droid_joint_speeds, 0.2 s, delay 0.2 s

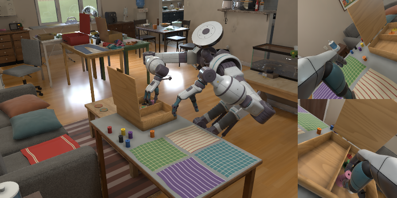R joints 125 27 -88 120 54 -81 74, 659 108 83, 0 0 -100, 93 36 0, 21, tips 21 36 153, 30 78 154, 6 77 154. L joints 30 72 41 114 76 -91 12, 583 594 219, 0 0 -100, -100 0 0, 119, tips 21 13 152, 30 -130 154, 6 -130 154. Torso joints 263. Base. Camera 1130 1917 915, -22 -89 -40, -97 25 -3

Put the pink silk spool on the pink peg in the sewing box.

[-0.06, 0.00, -0.03, 0.00, -0.07, 0.02, 0.01, 0.86, 0.004, 0.005, 0.002, 0.000, 0.000, 0.000, 0.000, 0.000, 0.000, 0.00, 0.00, 0.00, 0.00, 0.00, 0.00, 0.00, 0.00, 0.000, 0.000, 0.000, 0.000, 0.000, 0.000, 0.000, 0.000, 0.000, 0.000, 0.000, 0.000, 0.00]
